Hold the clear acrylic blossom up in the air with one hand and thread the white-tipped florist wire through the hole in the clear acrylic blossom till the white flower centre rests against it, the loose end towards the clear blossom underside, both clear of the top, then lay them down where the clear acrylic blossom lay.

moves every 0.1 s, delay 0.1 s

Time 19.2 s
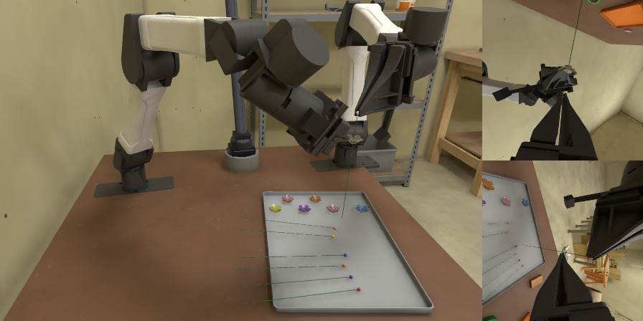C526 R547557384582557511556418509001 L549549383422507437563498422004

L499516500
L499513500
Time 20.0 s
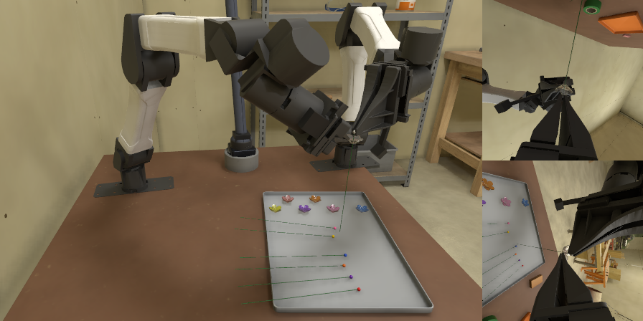C526 R547557384582557511556418509001 L549555383422507437563498422004

hold
L500501500500500500511
hold
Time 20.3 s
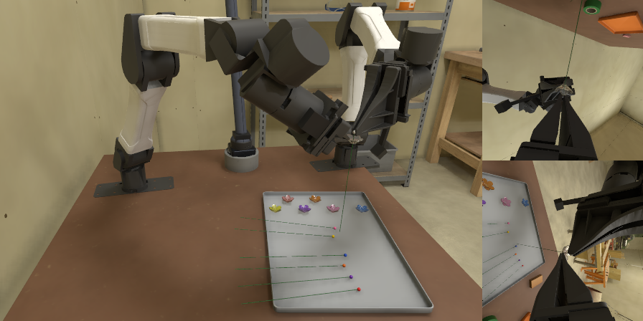C526 R547557384582557511556418509001 L549555383423507437563498422015

hold
hold
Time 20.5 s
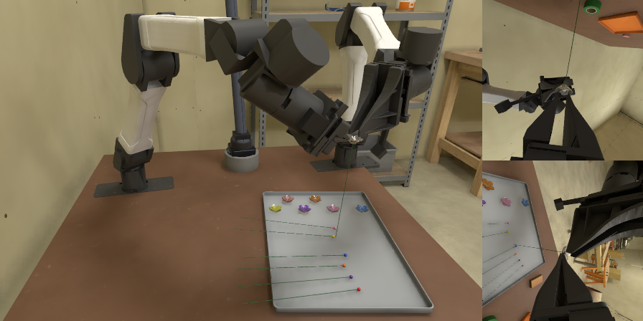C526 R547557384582557511556418509001 L549555383422507437563498422015

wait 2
L500500500
L503498503
